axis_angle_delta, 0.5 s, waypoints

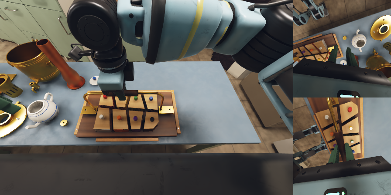R 408 75 902, 0 -1 -100, 100 0 0, 19. L 333 324 965, 1 1 -100, 50 87 1, 26. Base. Head 0 58. Camera 211 -1 1197, 52 0 -85, 0 -100 0

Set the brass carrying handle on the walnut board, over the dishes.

right position: 0.0 0.1 -0.5; rotation: -0.94 0.00 -0.33 0.4; gripper: 0.0
left position: 0.1 0.0 0.0; rotation: -0.10 0.07 0.99 0.4
base: 0.0 0.0 0.0
